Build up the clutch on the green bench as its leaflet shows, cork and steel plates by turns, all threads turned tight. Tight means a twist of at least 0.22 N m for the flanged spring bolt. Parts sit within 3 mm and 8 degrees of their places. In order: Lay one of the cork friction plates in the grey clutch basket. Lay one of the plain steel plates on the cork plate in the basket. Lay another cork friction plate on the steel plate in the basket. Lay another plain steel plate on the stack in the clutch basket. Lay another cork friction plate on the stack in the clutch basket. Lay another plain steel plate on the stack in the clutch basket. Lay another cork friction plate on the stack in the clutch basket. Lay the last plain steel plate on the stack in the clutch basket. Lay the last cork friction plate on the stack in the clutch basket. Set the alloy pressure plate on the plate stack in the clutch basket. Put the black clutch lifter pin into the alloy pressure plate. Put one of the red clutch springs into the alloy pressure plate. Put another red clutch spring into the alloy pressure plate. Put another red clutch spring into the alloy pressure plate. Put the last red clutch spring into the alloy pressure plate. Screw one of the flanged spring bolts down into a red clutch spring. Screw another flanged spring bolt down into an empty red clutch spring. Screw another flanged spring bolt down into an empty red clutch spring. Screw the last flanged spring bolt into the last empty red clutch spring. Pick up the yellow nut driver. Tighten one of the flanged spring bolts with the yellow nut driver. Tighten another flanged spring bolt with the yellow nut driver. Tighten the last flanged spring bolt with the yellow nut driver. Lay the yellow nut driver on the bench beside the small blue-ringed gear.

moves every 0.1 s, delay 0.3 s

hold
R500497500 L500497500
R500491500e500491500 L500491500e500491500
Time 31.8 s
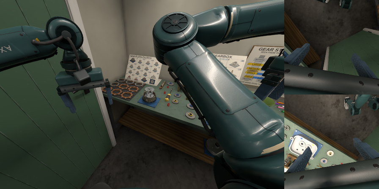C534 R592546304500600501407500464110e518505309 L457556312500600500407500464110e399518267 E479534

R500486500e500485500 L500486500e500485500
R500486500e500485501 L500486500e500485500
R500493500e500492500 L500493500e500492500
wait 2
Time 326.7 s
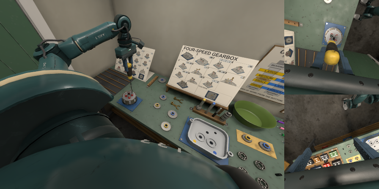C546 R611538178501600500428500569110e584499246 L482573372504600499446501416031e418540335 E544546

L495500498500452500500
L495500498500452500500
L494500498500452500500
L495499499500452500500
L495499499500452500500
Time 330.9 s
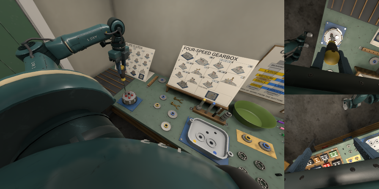C546 R611538178501600500428500569110e584499246 L471577370497600502564501577031e411537329 E544546

L500500500500547500500
L500500500500547500500
L500500500500547500500
L500500500500547500500
L499500500500547499500
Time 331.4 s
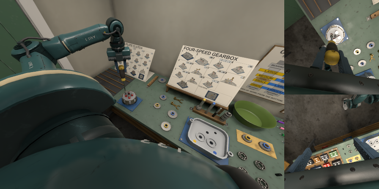C546 R611538178501600500428500569110e584499246 L471577369499600503600501503031e410536328 E544546

L499500501500547499500
L500500501500547499500
L501500501500547500500
L501500500501547500500
L500500500501547499500
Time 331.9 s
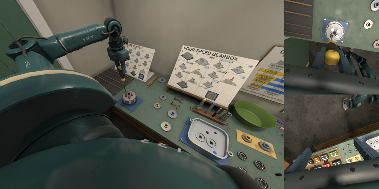C546 R611538178501600500428500569110e584499246 L471577370502600502568500427031e409535327 E544546

L500500500500548499500
L501500501500548499500
L501500501500547499500
L501500501500544499500
L501500500500529499500
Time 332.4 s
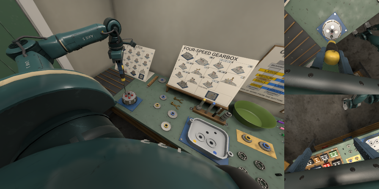C546 R611538178501600500428500569110e584499246 L471577370503600500490501401031e409535327 E544546

L501500500500513499500
hold
hold
L501500500500499499500
L501499500500495499500
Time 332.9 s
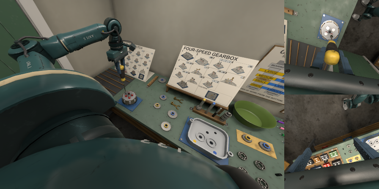C546 R611538178501600500428500569110e584499246 L471577370503600499452500413031e409536327 E544546

L501496500500495499500
L501493500
L501490500
L502489500500501499500
L506489501500508500500
L512490502500516500500
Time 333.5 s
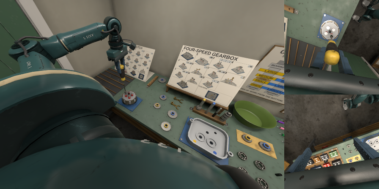C546 R611538178501600500428500569110e584499246 L471575370503600499456501410031e410536328 E544546

L518495503500524500500
L521501503500528500500e518510515
L523504502500530500500e519508515
L524504503501531500500
L525504503502531501500
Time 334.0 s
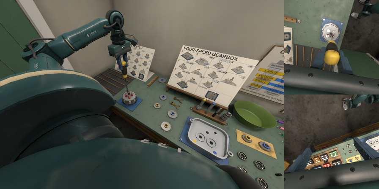C546 R611538178501600500428500569110e584499246 L477571371503600498434501425031e416540333 E544546

L526505504504531502500
L527505505507530502500
L527505506510529502500
L529506507514527501500
L530506507517526500500
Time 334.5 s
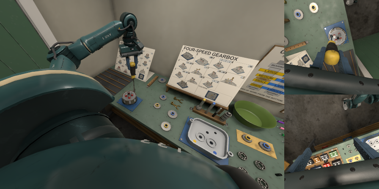C546 R611538178501600500428500569110e584499246 L490574372500600501404501472031e428545340 E544546

L531505508519524498500
L531505508520522497500
L531504508521521495500
L532504508522521493500
L533509507521520491500
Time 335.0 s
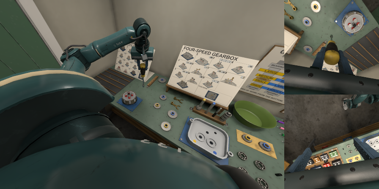C546 R611538178501600500428500569110e584499246 L505577376506595529402501519031e433548342 E544546

L531516506519518490500
L522526503514513492500
L512535501508508495500
L504537501
L500535501500501499500
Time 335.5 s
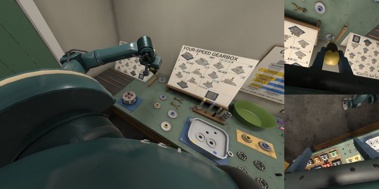C546 R611538178501600500428500569110e584499246 L522583380534576555415500553031e430552340 E544546

L499533500
L499533499
L500533499
L499534497
L494532491498499501500
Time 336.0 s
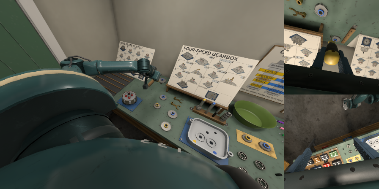C546 R611538178501600500428500569110e584499246 L524603380539573556418500557031e429557338 E544546

L488531484496500503500
L486534480494500504500
L487536482493500504500
L489537484493500504500
L491537488494500505500
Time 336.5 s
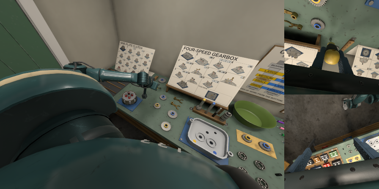C546 R611538178501600500428500569110e584499246 L521618376537575555418500557032e428561337 E544546

L493536490494500504500
L495535492494500504500e508509501
L496529495495500504500
L498521497496500503500
L499512498
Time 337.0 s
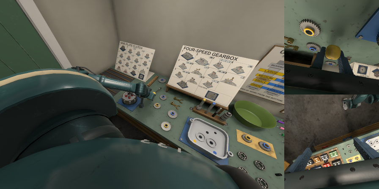C546 R611538178501600500428500569110e584499246 L516637369533582547418500557032e429566335 E544546

hold
hold
hold
L499501500499500501515
hold
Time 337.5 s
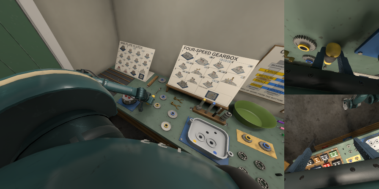C546 R611538178501600500428500569110e584499246 L516644368531584545418500557031e431567335 E544546

L500500500
hold
L501491500
L500475500
L496461495500500500540
L489455485500500500540
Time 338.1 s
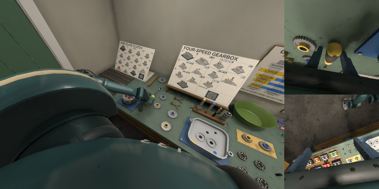C546 R611538178501600500428500569110e584499246 L516643368530585544418500557046e431567336 E544546

L484455477500500500540
L482456474500500500540
L484461476500500500540
L487469480500500500533
L491480487
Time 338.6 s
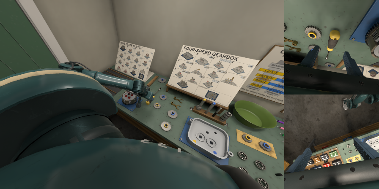C546 R611538178501600500428500569110e584499246 L511623361530585544418500557072e421554334 E544546

L496491494
hold
hold
hold
hold
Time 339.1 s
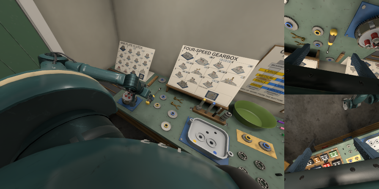C546 R611538178501600500428500569110e584499246 L506612354530585544418500557110e416547332 E544546

hold
hold
hold
hold
hold
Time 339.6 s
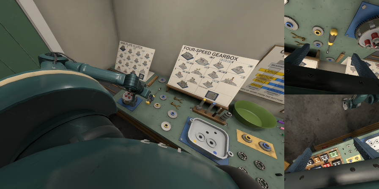C546 R611538178501600500428500569110e584499246 L506612354530585544418500557110e416548332 E544546

hold
hold
hold
hold
hold
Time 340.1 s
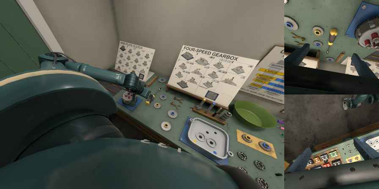C546 R611538178501600500428500569110e584499246 L506612354530585544418500557110e416548332 E544546

done
